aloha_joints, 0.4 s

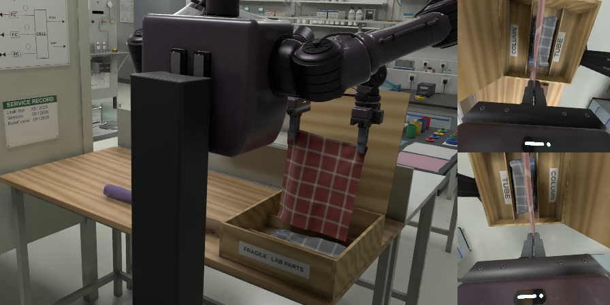R joints 117 38 -119 103 -74 17 59, 488 -186 1195, 0 0 -100, 100 5 0, 2. L joints 112 13 -112 93 -72 21 82, 478 22 1195, -1 0 -100, -100 -5 1, 2. Torso joints 944. Base. Camera -807 -627 1544, 79 54 -28, 58 -82 4
[1.963, 0.227, -1.954, 1.629, -1.261, 0.365, 1.430, 0.02, 2.036, 0.663, -2.074, 1.795, -1.292, 0.301, 1.037, 0.02, 0.944, 0.000, 0.000, 0.000]

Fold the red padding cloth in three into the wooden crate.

[1.907, 0.215, -1.980, 1.592, -1.222, 0.318, 1.419, 0.00, 1.977, 0.649, -2.094, 1.753, -1.250, 0.261, 1.014, 0.00, 0.944, 0.000, 0.000, 0.000]
